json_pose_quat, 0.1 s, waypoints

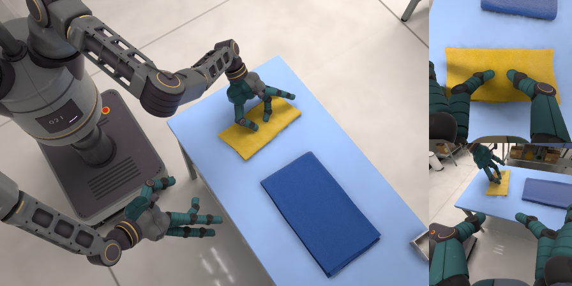R 681 231 1015, -23 81 -54, 96 28 0, 81, tips 0 -56 232, 37 164 206, 0 53 235, -37 164 206. L 537 675 810, 58 7 -81, 14 -99 1, 32, tips 0 32 232, 37 -164 207, 0 -28 234, -37 -164 207. Camera 1093 177 2396, -34 17 -93, 54 84 -5
{"right": {"position": [0.681, 0.231, 1.015], "rotation": [0.382, -0.528, -0.703, -0.286], "gripper": 0.081, "thumb": [0.000, -0.056, 0.232], "index": [0.037, 0.164, 0.206], "middle": [0.000, 0.053, 0.235], "ring": [-0.037, 0.164, 0.206]}, "left": {"position": [0.537, 0.675, 0.810], "rotation": [0.016, -0.948, -0.069, -0.309], "gripper": 0.032, "thumb": [0.000, 0.032, 0.232], "index": [0.037, -0.164, 0.207], "middle": [0.000, -0.028, 0.234], "ring": [-0.037, -0.164, 0.207]}}

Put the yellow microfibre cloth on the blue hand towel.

{"right": {"rotation": [0.378, -0.530, -0.703, -0.286], "index": [0.037, 0.163, 0.207], "ring": [-0.037, 0.163, 0.207]}, "left": {"position": [0.537, 0.675, 0.807], "rotation": [0.017, -0.949, -0.069, -0.306], "thumb": [0.000, 0.029, 0.232], "index": [0.037, -0.164, 0.206], "middle": [0.000, -0.027, 0.235], "ring": [-0.037, -0.165, 0.207]}}
